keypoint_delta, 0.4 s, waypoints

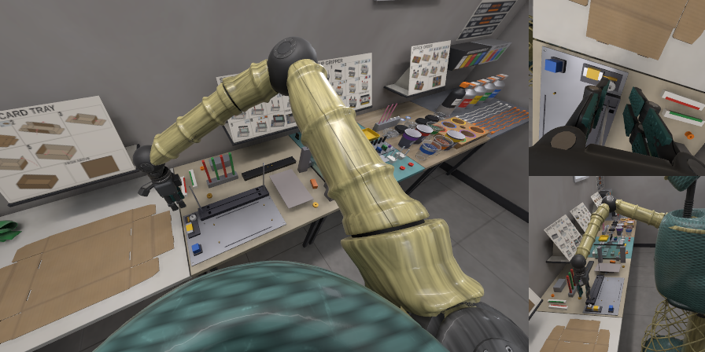R -353 603 401, 0 100 -1, -42 1 91, 34. Base. Head -11 48. Camera 759, 0 75 67, 100 0 0

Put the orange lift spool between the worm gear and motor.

R469500641502501496497500507 B500500500
